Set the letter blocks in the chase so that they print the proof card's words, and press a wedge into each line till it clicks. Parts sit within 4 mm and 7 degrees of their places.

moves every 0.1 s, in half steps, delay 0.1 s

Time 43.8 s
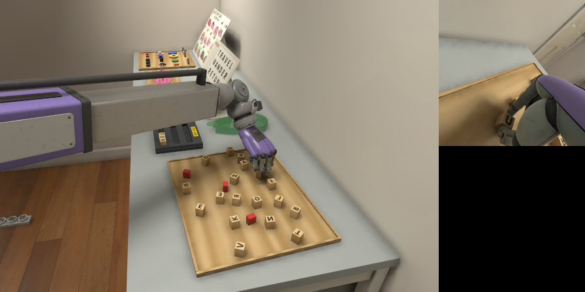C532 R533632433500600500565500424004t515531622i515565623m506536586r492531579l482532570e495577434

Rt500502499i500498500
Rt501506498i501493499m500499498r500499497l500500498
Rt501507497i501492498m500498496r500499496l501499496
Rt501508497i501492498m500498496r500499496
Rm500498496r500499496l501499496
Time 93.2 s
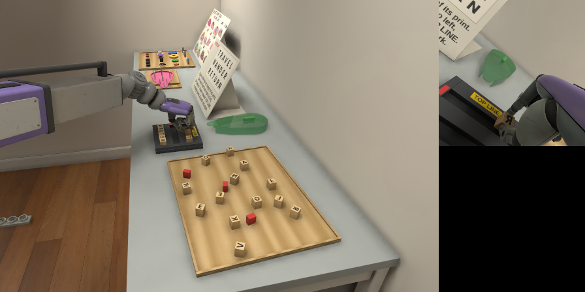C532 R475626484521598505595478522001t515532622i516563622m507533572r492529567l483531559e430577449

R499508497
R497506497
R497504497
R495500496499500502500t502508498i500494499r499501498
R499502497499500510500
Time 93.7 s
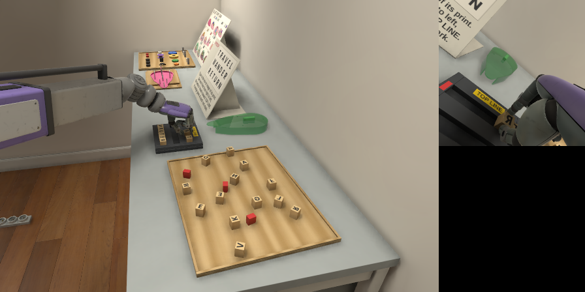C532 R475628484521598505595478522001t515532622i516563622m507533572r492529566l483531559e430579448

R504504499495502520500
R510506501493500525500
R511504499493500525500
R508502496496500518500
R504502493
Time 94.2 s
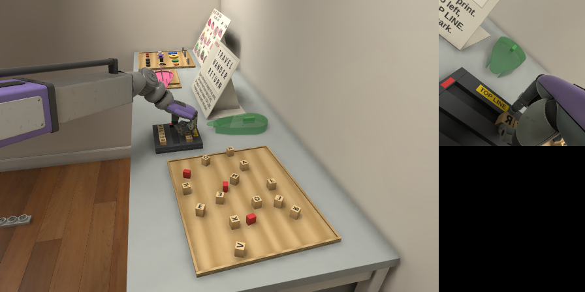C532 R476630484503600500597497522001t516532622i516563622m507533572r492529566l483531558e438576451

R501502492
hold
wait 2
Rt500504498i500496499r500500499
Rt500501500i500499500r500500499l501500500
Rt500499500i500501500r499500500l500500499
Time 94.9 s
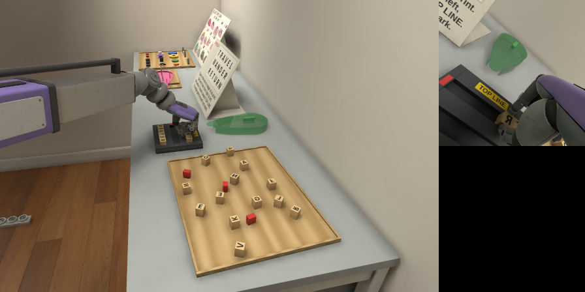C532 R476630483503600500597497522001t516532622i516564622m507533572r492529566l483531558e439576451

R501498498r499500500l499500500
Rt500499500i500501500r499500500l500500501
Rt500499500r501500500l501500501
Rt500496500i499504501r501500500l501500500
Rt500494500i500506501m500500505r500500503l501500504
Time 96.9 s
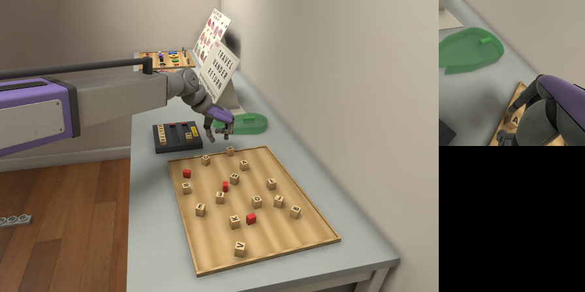C532 R507625465500600500594500535013t515525622i515570623m506536587r491531578l482532570e469570431

R520500486500498500500
R504498493
hold
hold
hold
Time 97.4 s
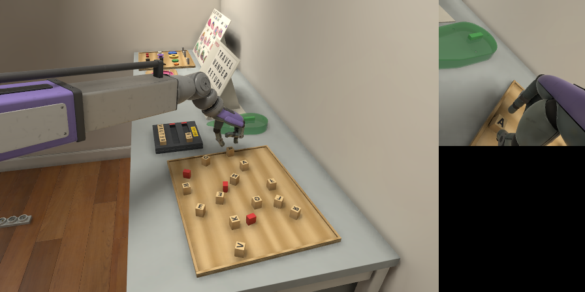C532 R511625463500600499593501536013t515525622i515570623m506536587r491531578l482532570e471571430

hold
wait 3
R503516499502502501500t500504500i500498500
R506532500503506499500t500506500i500496500
R506532500i500495500
R503518499t500505500i501495500
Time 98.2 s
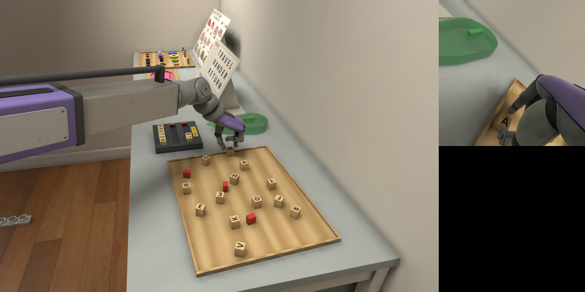C532 R512630463500600500594500534007t515530622i515567623m506536587r491531578l482532570e471575431

R501508498t500505500i501495500
R499502497t500505499i501495499
Rt500502499i500498500
Rt500507497i500494499m500499497r500499497l501500499
Rt501507497i501492498m501498496r501499496l501499496
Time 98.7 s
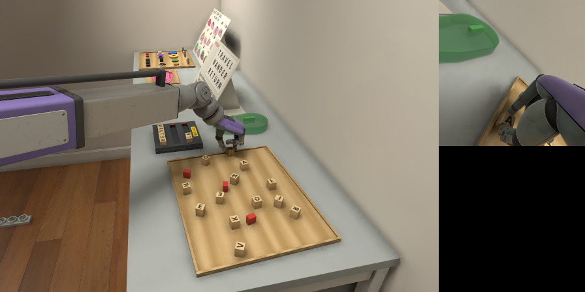C532 R512632463500600500594500534003t515532622i516564623m506536587r491531578l482532570e471576431

Rm501498496
Rt501507498i501492498m500498496r500499496l501499496
Rt501508498m500498496r500499496l501500496
Ri501493499m500498496r500499496l501500496
R501486498m500499496r500499496l501500497
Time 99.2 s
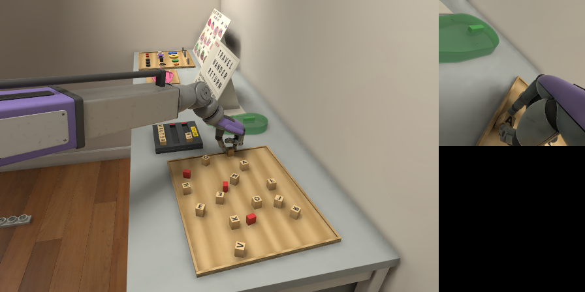C532 R512632463500600500594500534001t515533622i516563622m507533580r492529572l483531563e471577431

R501464498m500499496r500499496l501500497
R488448504501500498500i501492498r500499496
R464440519500504494500m500500497r500500496
R438450538501506490500
R418470554503508486500
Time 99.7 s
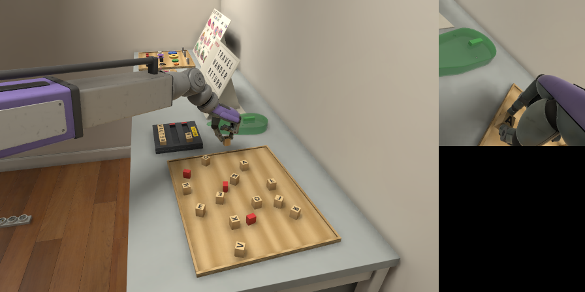C532 R505621468504600501595496532000t515533622i516563622m507532575r492529568l484531559e464568434

R407488563503508484500m500500497r500500497
R402494566503508484500
R404498564503508484500
R410500558503508484500
R426508549502506488500
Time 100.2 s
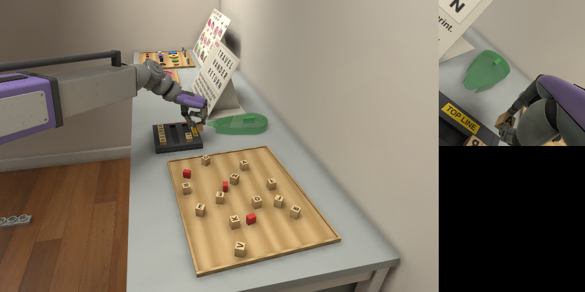C532 R481619484519598503595481524000t515533622i516563622m507532572r492529567l484531559e437571449

R449516533501506492500
R473516518499504496500
R487508506
hold
hold
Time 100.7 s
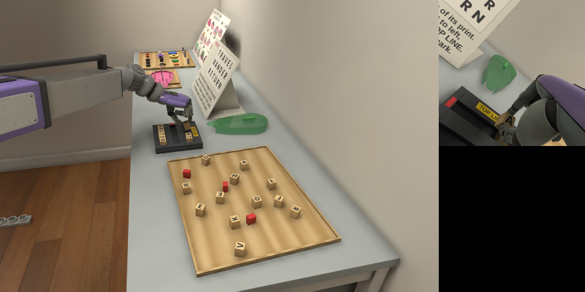C532 R474622489523597502595477522000t515532622i516563622m507532572r492529567l484531559e429575455

R501498496
hold
hold
hold
R501498496
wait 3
R501500498
R501504498502498501500
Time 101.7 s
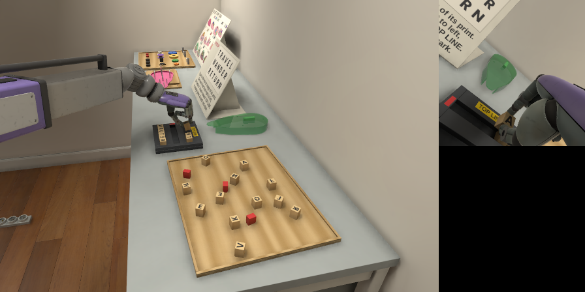C532 R474622489523597502595477522000t515532622i516563622m507532572r492529567l484531559e429575455

R501508498
R499510497502498501500
R499510497503498503500
R501508498
R501508498
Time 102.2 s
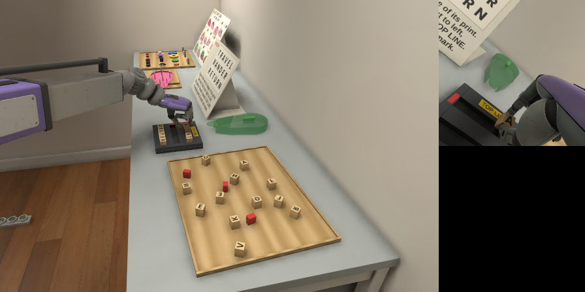C532 R474625489522598504595478523000t515532622i516563622m507532572r492529567l484531559e430577454

R498510499
R499508497
R499504497
R497502497
R495500496
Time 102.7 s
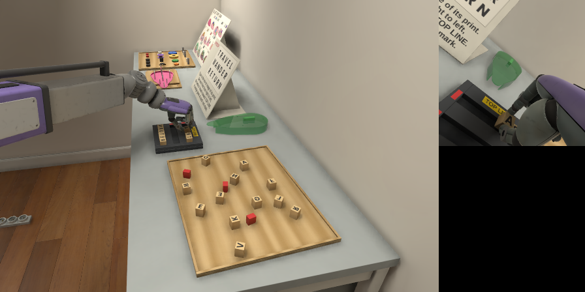C532 R474628489521598504595479523000t515532622i516563622m507532572r492529567l484531559e430579454

R499502497497500508500
R504504499495500520500
R510504501495500526500
R510504501495498526500
R508504496496498518500
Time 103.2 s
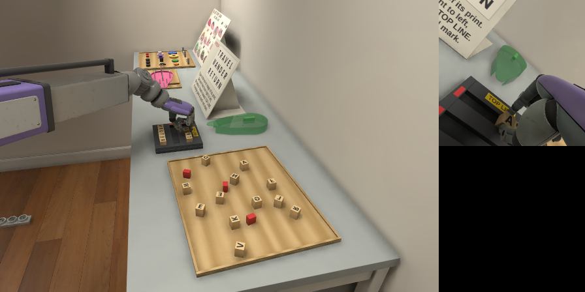C532 R474629490508600501597492523000t515533622i516563622m507532572r492529567l484531559e436576456

R505502491497500508500
R501500492
R500500494
hold
hold
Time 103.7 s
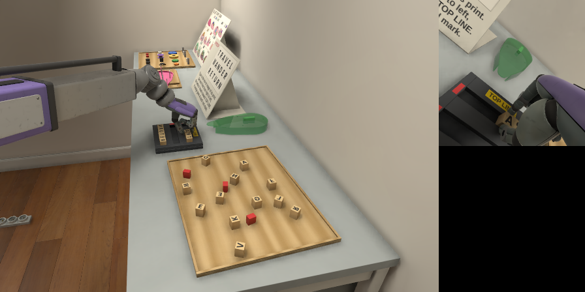C532 R475630489502600500597498524000t515533622i516563622m507532572r492529567l484531559e438576455

R501498498t501506498i501493499
Rt500503499i500497499r500500499l500500501
Rt500499500i500500499r500500501l500500501
Ri500501500r500500501l501500500
Rt500499500i500501500r500500499l501500500
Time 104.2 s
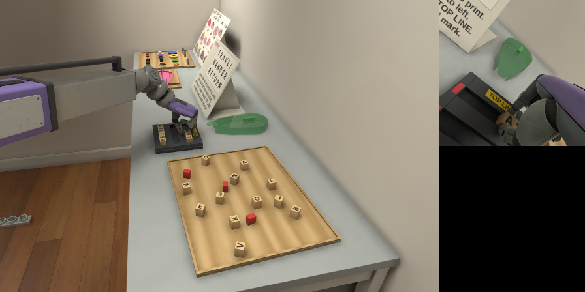C532 R475630489502600500597498524002t515531622i516564622m507532572r492529567l483531559e438576455

Rt500499500r500500499
Rt500498500i500502500
Rt500498500
Rt500497500i500503500m500500503r500500501l500500502
Rt500495500i500504501m500502505r499500503l499500502
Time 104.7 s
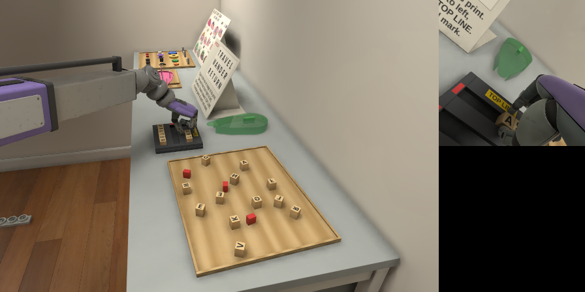C532 R475630489503600500597498524005t515529622i516567622m507532572r492529567l484531559e438576455

R499496497m500501506r499500505l499501508
R500478494500496500500i499502500r499500503l499500506
R504456489500492500500i499500500m500500507r500501503l500500504
R513448462500474500500m500501506r500501503l500501502
R522454429502454501500r500501503l500501502
